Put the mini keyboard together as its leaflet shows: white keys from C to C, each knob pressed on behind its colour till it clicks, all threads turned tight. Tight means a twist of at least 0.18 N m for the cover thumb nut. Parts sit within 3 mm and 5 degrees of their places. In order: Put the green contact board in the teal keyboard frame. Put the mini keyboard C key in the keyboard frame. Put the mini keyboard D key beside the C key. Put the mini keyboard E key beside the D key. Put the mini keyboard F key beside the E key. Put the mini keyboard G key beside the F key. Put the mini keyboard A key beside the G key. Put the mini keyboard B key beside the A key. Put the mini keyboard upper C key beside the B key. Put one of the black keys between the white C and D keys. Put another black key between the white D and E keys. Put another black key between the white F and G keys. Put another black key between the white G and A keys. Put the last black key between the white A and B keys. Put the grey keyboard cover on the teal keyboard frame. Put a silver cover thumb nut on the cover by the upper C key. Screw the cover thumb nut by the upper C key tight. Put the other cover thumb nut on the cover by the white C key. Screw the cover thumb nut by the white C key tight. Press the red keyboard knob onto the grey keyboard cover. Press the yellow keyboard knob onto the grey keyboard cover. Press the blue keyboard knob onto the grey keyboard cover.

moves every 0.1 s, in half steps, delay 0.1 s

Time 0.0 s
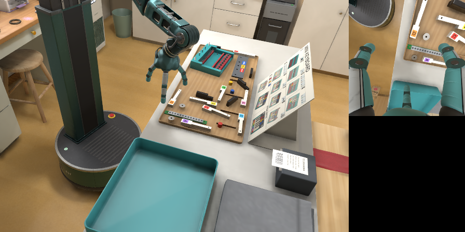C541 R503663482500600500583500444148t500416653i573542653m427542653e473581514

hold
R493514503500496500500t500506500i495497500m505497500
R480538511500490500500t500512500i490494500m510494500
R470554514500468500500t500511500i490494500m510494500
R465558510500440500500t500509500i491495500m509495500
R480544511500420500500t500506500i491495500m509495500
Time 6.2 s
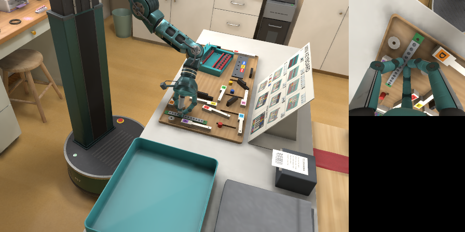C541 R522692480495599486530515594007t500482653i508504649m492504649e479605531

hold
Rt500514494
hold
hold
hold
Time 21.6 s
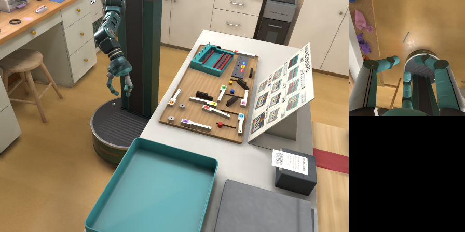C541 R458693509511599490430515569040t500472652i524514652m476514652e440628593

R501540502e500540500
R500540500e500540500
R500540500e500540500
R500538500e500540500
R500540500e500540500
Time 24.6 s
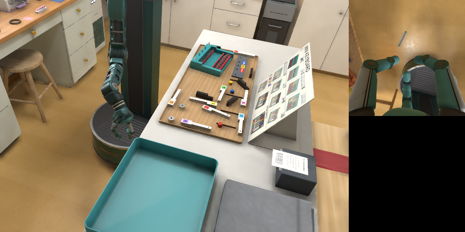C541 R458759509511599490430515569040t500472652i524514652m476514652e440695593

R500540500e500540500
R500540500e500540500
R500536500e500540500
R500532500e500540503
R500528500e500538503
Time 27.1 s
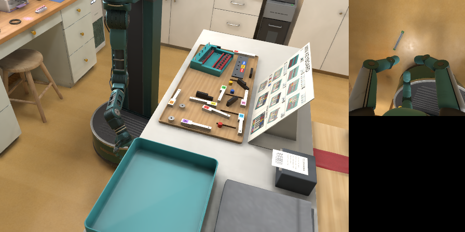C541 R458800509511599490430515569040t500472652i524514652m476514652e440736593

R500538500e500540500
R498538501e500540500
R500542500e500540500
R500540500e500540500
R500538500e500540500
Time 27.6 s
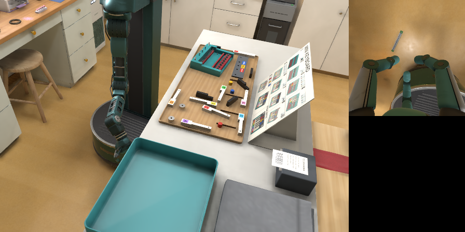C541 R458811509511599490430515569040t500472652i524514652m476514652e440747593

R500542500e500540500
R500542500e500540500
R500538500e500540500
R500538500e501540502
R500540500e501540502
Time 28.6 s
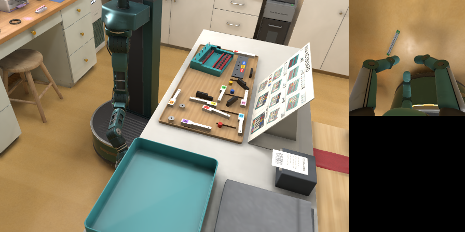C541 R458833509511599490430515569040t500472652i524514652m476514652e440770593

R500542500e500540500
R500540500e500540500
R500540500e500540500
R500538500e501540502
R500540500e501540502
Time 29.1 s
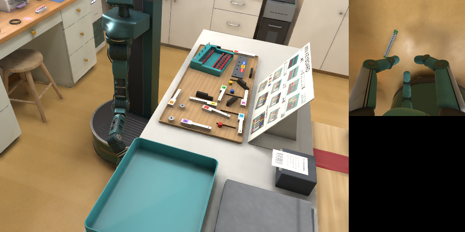C541 R458844509511599490430515569040t500472652i524514652m476514652e440781593

R500540500e500540500
R500542500e500540500
R500540500e500540500
R500540500e501540502
R500538500e501540502
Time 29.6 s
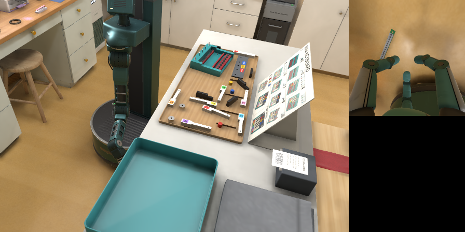C541 R458855509511599489430515569040t500472652i524514652m476514652e440792592

R501540502e501540502
R500540500e500540500
R500540500e500540500
R500538500e500540500
R500534500e500540503
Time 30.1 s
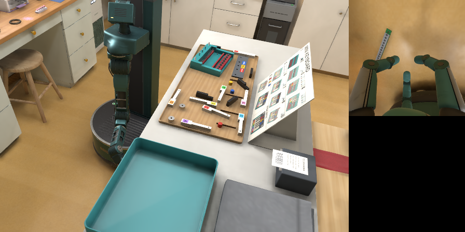C541 R458865509511599490430515569040t500472652i524514652m476514652e440801593

R500528500e500540503
R500522500e500530503
R500514500e500518500
R500508500
hold
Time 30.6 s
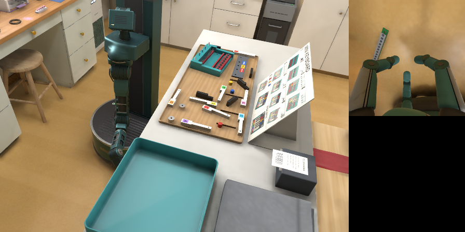C541 R458871509511599490430515569040t500472652i524514652m476514652e440810593

hold
hold
R515502496
R534504491
R551508487
R564510484
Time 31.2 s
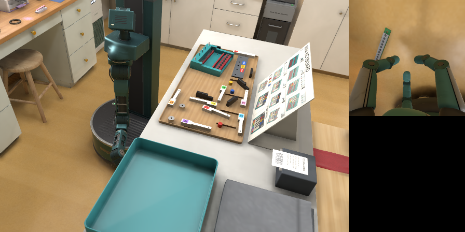C541 R463872508511599490430515569040t500472652i524514652m476514652e441809591

R569516483500498500500
R571520483
R564520484
R556518486
R545514489
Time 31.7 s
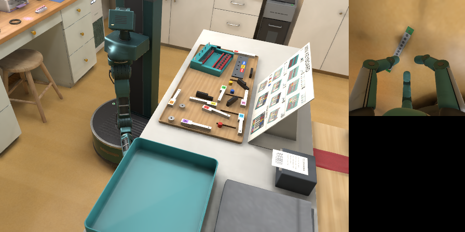C541 R480876504511599490429514569040t500472652i524514652m476514652e445808584

R532512492
R515506496
R503502500
hold
R500500500
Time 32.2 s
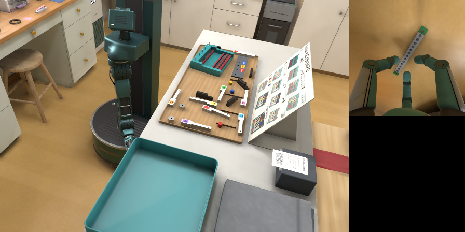C541 R487879502511599490429515569040t500472652i524514652m476514652e448807580

R500504500
R498520501
R498532501498500501500
R497524500
hold
R500502500
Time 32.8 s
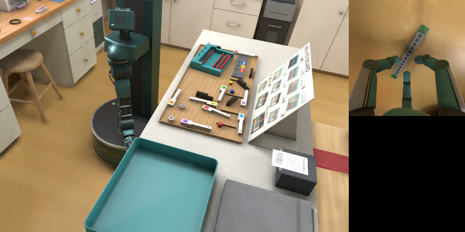C541 R486884502510599489429515569040t500472652i524514652m476514652e448807579

hold
hold
hold
R500494500
R500484500e500486500
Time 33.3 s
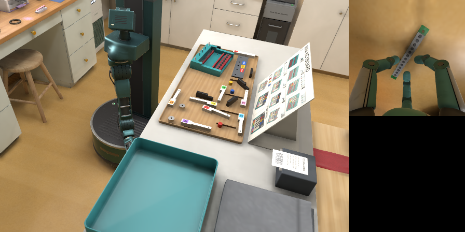C541 R486884502510599489429515569040t500472652i524514652m476514652e448807579

R500476500e500472497
R500476500e500470497
R501486502
R500496500
hold
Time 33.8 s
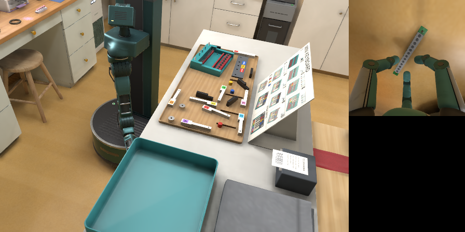C541 R487879502510599489429515569040t500472652i524514652m476514652e448802579

hold
hold
R500518500
R501538502502498499500
R500542500
R499538498500500500500
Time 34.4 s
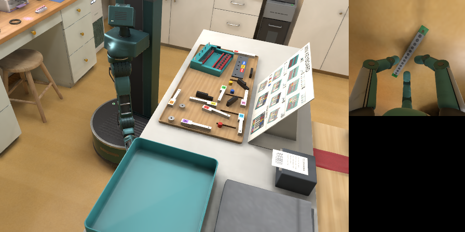C541 R487883502511599490428515568040t500472652i524514652m476514652e449801577

R500528500
R500518500
hold
R498504501
Rm500500501
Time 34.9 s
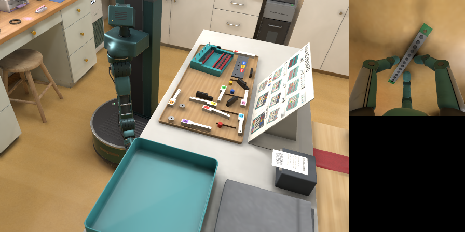C541 R487889502511599490429515568040t500472652i524514652m475514652e450800573

Ri501500501
Rt500502500i499499501m501499501
R498502501t500508500i494497500m506497500
R498500501t500512500i490494500m510494500
Rt500512500i490494500m511494500
R500500500t500505500i491495500m510494500
Rt500505500i495497500m505497500
R501502502t500502500i498499499m502499499
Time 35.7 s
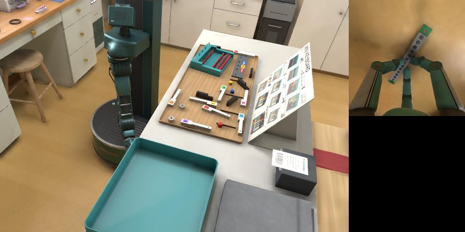C541 R486889502511599490428515568018t500484653i515509653m485509653e450800573

Rt500507497i493496496m507496496
Rt500510495i488493493m512493493
Rt500513494i485492492m515492492
hold
Rm510494494
hold
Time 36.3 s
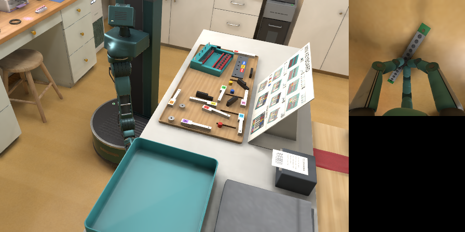C541 R487889502511599490428515568008t500483654i508505650m492505650e450800573

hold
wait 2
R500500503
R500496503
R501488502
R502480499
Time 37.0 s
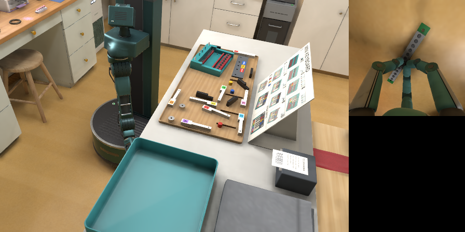C541 R487888502511599490428515568006t500482654i507504650m493504649e449800574

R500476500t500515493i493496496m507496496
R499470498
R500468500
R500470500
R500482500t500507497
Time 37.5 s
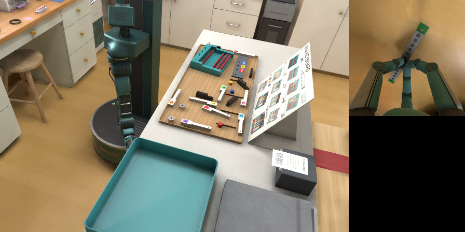C541 R487881502511599490428515568000t500491650i506504649m494504649e448802578

Rt500505498i494497497m505497497
Rt500496502i504502503m496503503
hold
Rt500494502i506504503m493504503
R497504503499494498500t500490501i510506501m490505501
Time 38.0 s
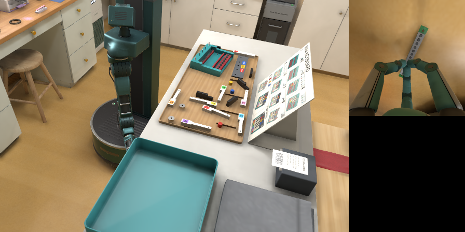C541 R487879502511599490428515568006t500488652i509505652m490506652e448802579

R493508503497490497500t500486500i513508500m487507500
R489510506497488497500t500486500i512507500m488507500
R491508505496488495500
R491508505496488495500t500496500
R493508503497488497500i502501500
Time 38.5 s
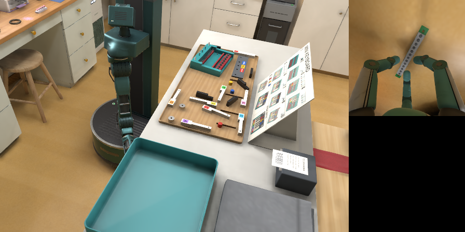C541 R485881503514598489423518562039t500472653i523514653m476514652e447802579

R494514502
R497520500499498498500
R500520500
R500520500
R500518500
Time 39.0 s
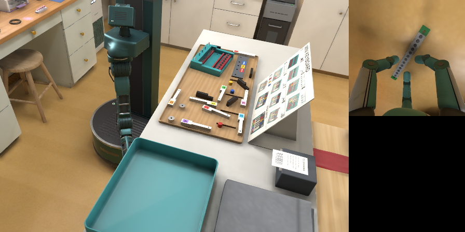C541 R484886503517598488420521557042t500471653i525515653m475515652e446801576

R500516500
R500514500
R500512500
R500508500
hold
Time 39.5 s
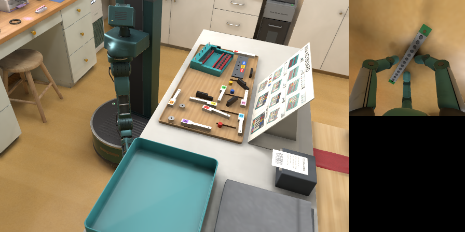C541 R484889503517598488420521557042t500471653i525514652m475515652e447800574

Rm500500501
hold
Rt500503500i499499501m501499501
R501506502t500509500i494497501m506497501
R501504502t500512500i491495501m509495501
Rt500512500i490494500m510494500
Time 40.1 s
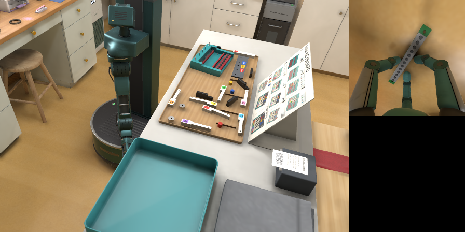C541 R484889503517598488420520557032t500479653i521512653m476514653e447800574

Rt500505500m511493500
Rt500504500i495497500m505497500
Ri496498500m505497500
Rt500503499i497498498m504498498
Rt500507496i492495495m509495495
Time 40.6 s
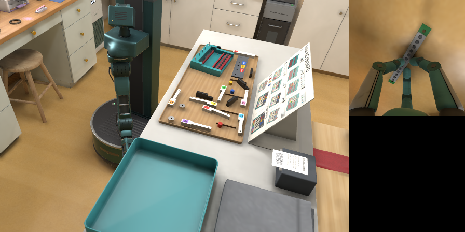C541 R484889503517598488420521557016t500485653i514508653m486508653e447800574

Rt500511495i487493493m512493493
Rt500512494i487493493m512493493
Rt500513494
hold
hold
hold
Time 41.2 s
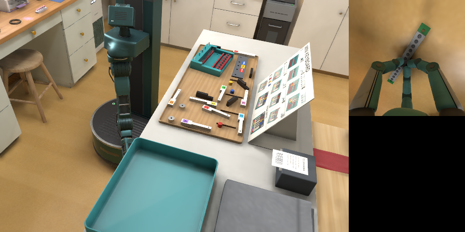C541 R484889503517598488421521557007t500482654i508504649m492504649e447800574

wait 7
R501500502
R501496502
R500492500
R500488500
R498486501
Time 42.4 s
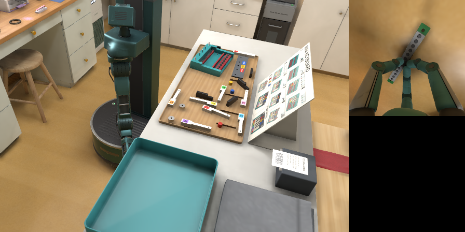C541 R484888503517598488420521557007t500482654i508504649m492504649e447801575

R497484500
R489486496
R478488492
R463488489
R450488486
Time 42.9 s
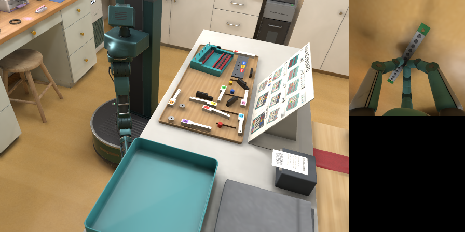C541 R479884502517598488420521557007t500482654i508504649m492504649e445802577

R445490483
R445492483
R447492486
R453492487
R464496488
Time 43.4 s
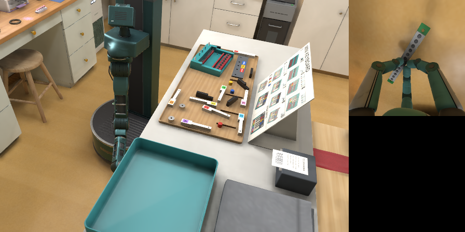C541 R465881498517598488420521557007t500482654i508504649m492504648e440801575

R475498492
R486498496
hold
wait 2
R500498500
R500494500e500492500
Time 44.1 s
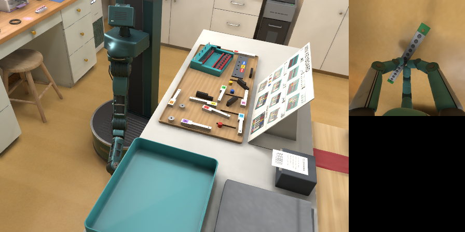C541 R461881497517598488420521557007t500482654i508504649m492504648e439800573

R500488500e500484500
R502480499e500478500
R500474500e500474500
R500468500e500466500
R500462500e500462500
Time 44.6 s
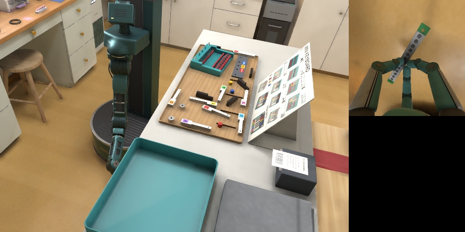C541 R461876496517598488420521557007t500482654i508504649m492504648e439794573

R500456500e500462503
R500450500e501462507
R500454500e501462504
R500458500e500462503
R501460502e501462502
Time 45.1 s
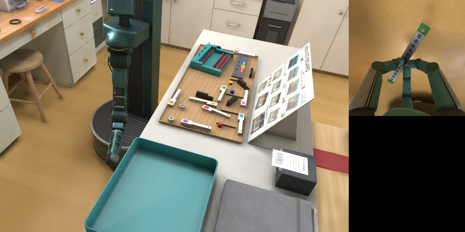C541 R461864496517598488420521557007t500482654i508504649m492504648e439784574

R500462500e500460500
R500462500e500460500
R500462500e500460500
R500460500e500460500
R500462500e500460500
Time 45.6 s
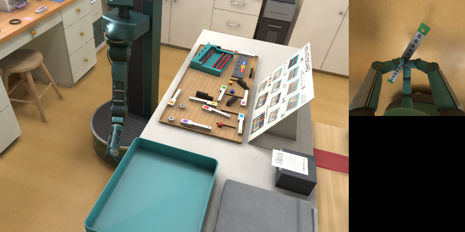C541 R461854497517598488420521557007t500482654i508504649m492504648e439775574

R500460500e500460500
R500460500e500460500
R500460500e500460500
R500462500e500460500
R500458500e500460500
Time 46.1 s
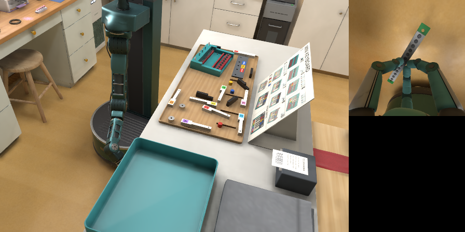C541 R461842497517598488420521557007t500482654i508504649m492504648e439762574

R500458500e500460500
R500460500e500460500
R500462500e500460500
R500462500e500460500
R500462500e500460500
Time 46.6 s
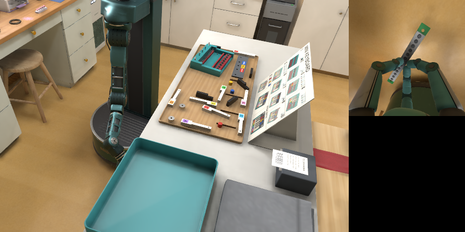C541 R461831497517598488420521557007t500482654i508504649m492504648e439751574

R500462500e500460500
R500458500e500460500
R500458500e500460500
R500462500e500460500
R500460500e500460500
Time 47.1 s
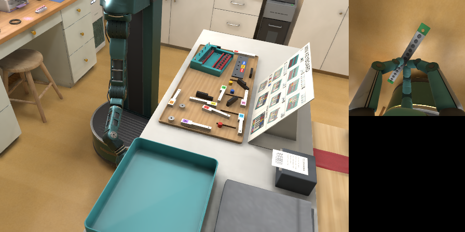C541 R461821497517598488420521557007t500482654i508504649m492504648e439742574

R500456500e501460502
R500460500e500460500
R500462500e500460500
R500462500e500460500
R500460500e500460500
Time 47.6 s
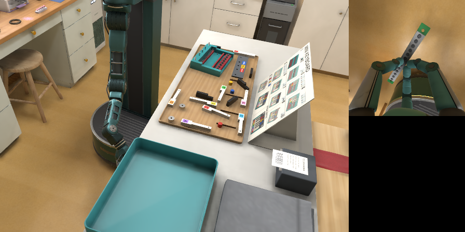C541 R461810497517598488420521557007t500482654i508504649m492504648e439731574

R500458500e500460500
R500462500e500460500
R500464500e500460500
R500460500e500460500
R500458500e500460500
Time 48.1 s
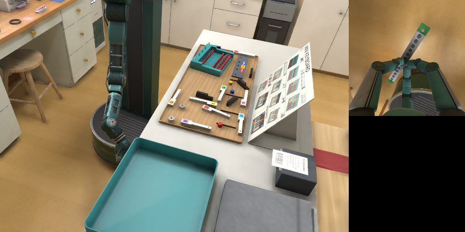C541 R461799497517598488420521557007t500482654i508504649m492504648e439720574

R500460500e500460500
R500462500e500460500
R500466500e500458497
R500472500e501458494
R500480500e499470496
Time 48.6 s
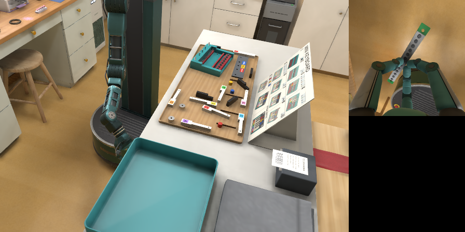C541 R461787497517598488420521557007t500482654i508504649m492504648e439706573

R500486500e500484500
R500492500e500494500
hold
hold
hold
R500496500
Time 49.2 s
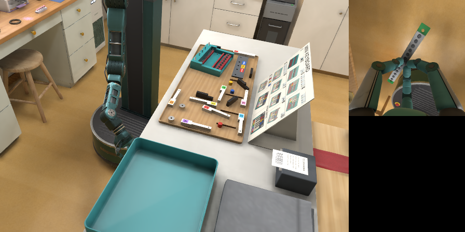C541 R461785497517598488420521557007t500482654i508504649m492504648e439704573

R500492500e500494500
R500486500e500486500
R500478500e500478500
R500472500e500472500
R500466500e500466500
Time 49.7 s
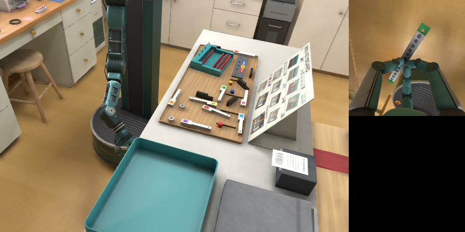C541 R461780497517598488420521557007t500482654i508504649m492504648e439700573

R500460500e500462500
R500454500e500460503
R498450501e499460506
R498450501e501460504
R500458500e500460500
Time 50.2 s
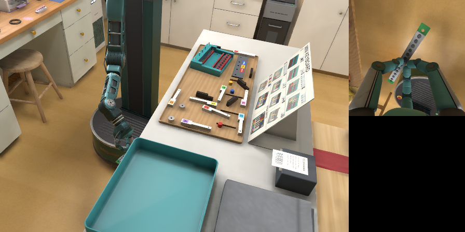C541 R461768497517598488420521557007t500482654i508504649m493504648e439689574

R502462499e502460499
R500460500e500460500
R500458500e500460500
R500460500e500460500
R500462500e500460500
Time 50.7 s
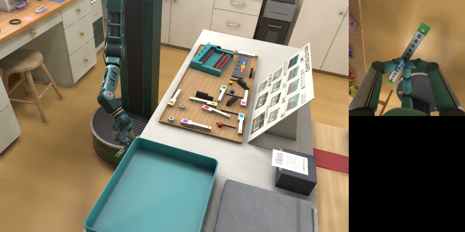C541 R461758497517598488420521557007t500482654i508504649m493504648e439680574

R500460500e500460500
R500460500e500460500
R500460500e500460500
R500458500e500460500
R500458500e500460500
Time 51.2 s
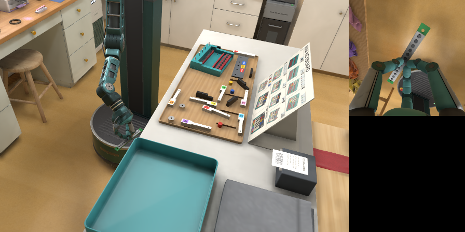C541 R461745496517598488420521557007t500482654i508504649m493504648e439667574

R500460500e500460500
R500462500e500460500
R500462500e500460500
R500462500e500460500
R500458500e501460502
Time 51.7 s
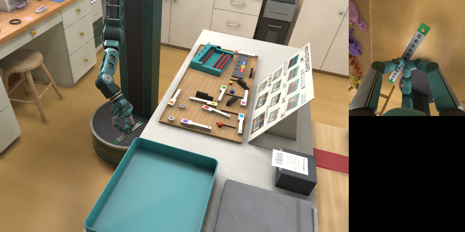C541 R461735497517598488420521557007t500482654i508504649m493504648e439656574

R500458500e500460500
R500460500e500460500
R500462500e500460500
R500458500e500460500
R500460500e500458500
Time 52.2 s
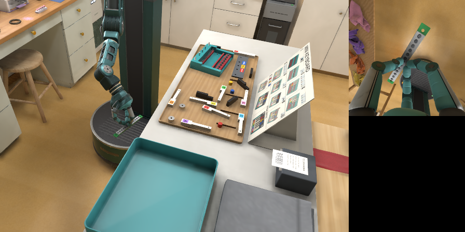C541 R461723496517598488420521557007t500482654i508504649m493504648e439645574

R500460500e500458500
R500458500e500460500
R500458500e501460502
R500460500e500460500
R500460500e500460500
